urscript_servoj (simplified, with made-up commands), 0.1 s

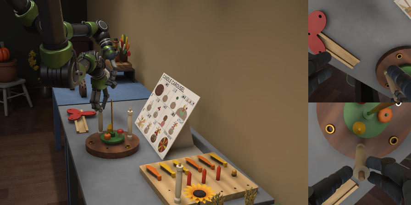R joints -35 8 83 -15 -54 -156, 504 48 165, 0 0 -100, -96 -28 0, 17, tips 0 -18 144, 12 17 146, -12 17 146. L joints 4 39 48 41 -95 92, 665 191 249, -13 -3 -99, 5 -100 3, 75, tips 0 47 145, 12 -46 147, -12 -45 147. Torso joints 826. Base. Camera -458 -1070 685, 72 61 -32, 65 -76 3
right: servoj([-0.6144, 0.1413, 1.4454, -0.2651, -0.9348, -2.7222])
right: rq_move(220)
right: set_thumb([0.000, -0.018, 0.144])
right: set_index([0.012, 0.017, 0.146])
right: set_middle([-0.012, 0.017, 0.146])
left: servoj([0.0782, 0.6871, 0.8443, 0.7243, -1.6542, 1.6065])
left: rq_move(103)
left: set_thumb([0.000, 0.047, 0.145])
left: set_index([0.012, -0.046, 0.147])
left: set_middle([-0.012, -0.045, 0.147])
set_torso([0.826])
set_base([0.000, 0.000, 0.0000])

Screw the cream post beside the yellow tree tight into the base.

right: servoj([-0.6721, 0.1901, 1.3837, -0.5580, -1.1338, -2.1701])
right: rq_move(255)
right: set_thumb([0.000, 0.007, 0.132])
right: set_index([0.012, -0.002, 0.139])
right: set_middle([-0.012, -0.002, 0.138])
left: rq_move(102)
set_base([0.000, 0.000, -0.0001])
